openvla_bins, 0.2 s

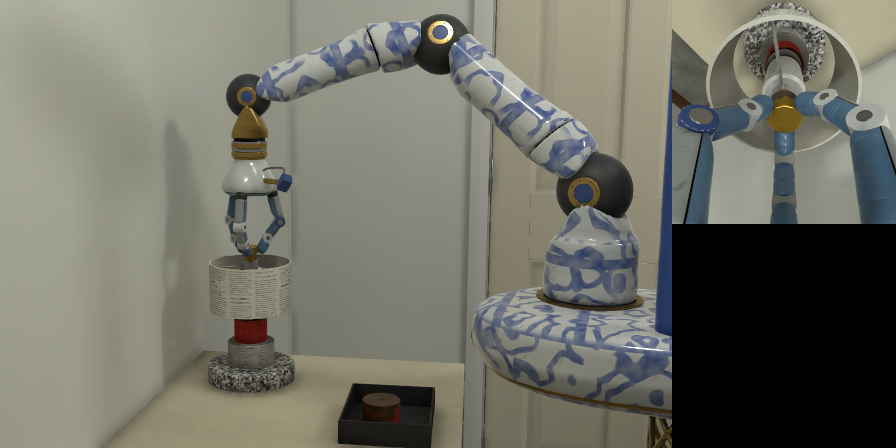R -145 37 1456, 0 99 15, -97 3 -25, 22, tips 0 -18 146, 17 8 146, -17 10 146. Base. Camera 489, 0 -99 -15

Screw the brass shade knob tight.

128 128 128 127 218 141 13 128 128 128 128 128 128 128 128 128 128 128 128
